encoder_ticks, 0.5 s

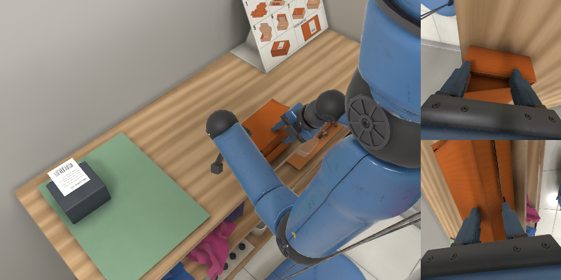R joints -28 -18 110 -13 -65 -64, 401 -95 96, 50 4 -87, -86 -7 -50, 39. L joints -15 1 89 25 -81 -72, 433 24 73, 4 -44 -90, 100 9 0, 69. Torso joints 827. Base. Camera 27 491 890, 48 -40 -78, -65 -76 -1
1731,1839,3303,1903,1312,1321,39,1876,2056,3066,2332,1121,1234,69,827,0,0,2048

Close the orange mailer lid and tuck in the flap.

1809,2015,3184,2041,957,1209,46,1869,2056,3051,2318,1135,1230,70,826,0,0,2048
